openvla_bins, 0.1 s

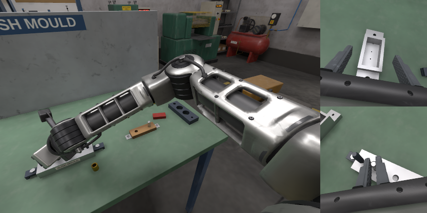R -337 144 442, -67 39 63, 39 -54 75, 11. L -563 202 344, -28 11 95, 93 -22 30, 84. Base. Camera 1317, 0 -81 -58

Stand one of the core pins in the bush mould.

128 131 130 128 128 128 0 128 128 128 128 128 128 195 128 128 128
